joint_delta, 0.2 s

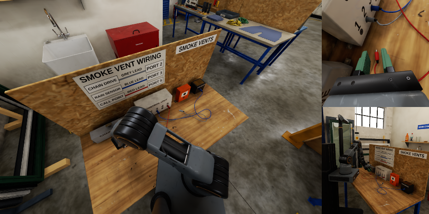R joints -74 51 106 115 -61 154, 314 343 66, 72 -37 -59, -46 -89 -1, 30. Torso joints 537. Base. Head 6 54. Camera 12 174 755, 58 6 -81, 10 -99 0

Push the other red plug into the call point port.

R507526488487508513492 B500500500 E499500
